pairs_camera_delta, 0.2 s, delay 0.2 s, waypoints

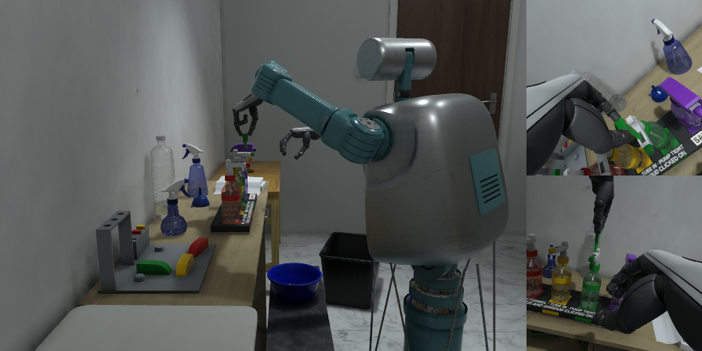R 101 -80 1675, -41 86 -31, -91 -38 16, 32, tips 15 24 124, 21 70 125, 4 71 125. L -62 -151 1603, 2 98 21, 100 -1 -6, 7, tips 16 -32 124, 16 -63 125, 6 -45 63. Base. Camera 1225, -2 -98 -21

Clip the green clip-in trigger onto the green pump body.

R: position x=+0 y=+0 z=+0 rotation rx=+0.2 ry=+0.8 rz=-0.1 thumb thumb_x=+0 thumb_y=+0 thumb_z=+0 index index_x=+0 index_y=+0 index_z=+0 middle middle_x=+0 middle_y=+0 middle_z=+0 | L: position x=+2 y=+5 z=+0 rotation rx=-0.5 ry=+0.0 rz=+2.5 grip=-7 thumb thumb_x=+1 thumb_y=-14 thumb_z=-5 index index_x=+1 index_y=+13 index_z=-4 middle middle_x=+0 middle_y=+0 middle_z=+0 | base forward=+0 left=+0 turn_left=+0.0
